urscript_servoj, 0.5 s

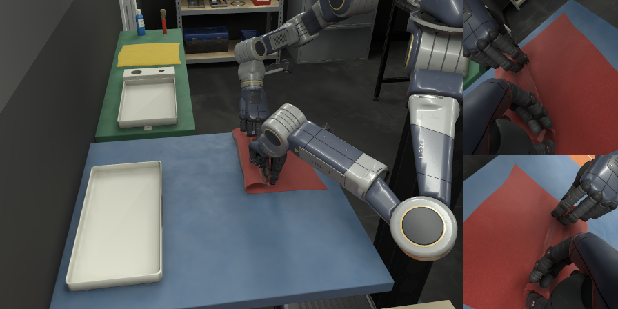R joints 72 55 -105 113 79 -65 -48, 328 -112 15, 0 1 -100, 4 100 1, 13, tips 15 35 124, 24 62 125, 6 63 125, -10 40 65, -22 39 59. L joints 62 47 -101 113 69 -67 -39, 326 57 16, 1 -1 -100, -3 100 -1, 13, tips 15 -34 124, 23 -61 125, 6 -62 125, -10 -40 66, -22 -39 57. Torso joints 607. Base. Camera 518 852 630, -10 -82 -56, -99 12 0
servoj([1.2570, 0.9608, -1.8314, 1.9792, 1.3830, -1.1328, -0.8423]) # right
rq_move(221) # right
set_thumb([0.015, 0.035, 0.124]) # right
set_index([0.024, 0.062, 0.125]) # right
set_middle([0.006, 0.063, 0.125]) # right
set_ring([-0.010, 0.040, 0.065]) # right
set_little([-0.022, 0.039, 0.059]) # right
servoj([1.0837, 0.8248, -1.7671, 1.9805, 1.2033, -1.1737, -0.6761]) # left
rq_move(222) # left
set_thumb([0.015, -0.034, 0.124]) # left
set_index([0.023, -0.061, 0.125]) # left
set_middle([0.006, -0.062, 0.125]) # left
set_ring([-0.010, -0.040, 0.066]) # left
set_little([-0.022, -0.039, 0.057]) # left
set_torso([0.607])
set_base([0.000, 0.000, 0.0000])

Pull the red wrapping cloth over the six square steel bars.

servoj([1.2875, 0.9844, -1.8152, 1.9904, 1.4154, -1.1595, -0.8622]) # right
rq_move(103) # right
set_thumb([0.015, 0.013, 0.125]) # right
set_index([0.024, 0.079, 0.125]) # right
set_middle([0.006, 0.086, 0.124]) # right
set_ring([-0.010, 0.040, 0.067]) # right
set_little([-0.021, 0.039, 0.059]) # right
servoj([1.1133, 0.8475, -1.7533, 1.9983, 1.2370, -1.1990, -0.6900]) # left
rq_move(112) # left
set_thumb([0.015, -0.014, 0.124]) # left
set_index([0.024, -0.079, 0.125]) # left
set_middle([0.006, -0.086, 0.124]) # left
set_little([-0.021, -0.040, 0.058]) # left
set_base([0.000, 0.000, -0.0001])
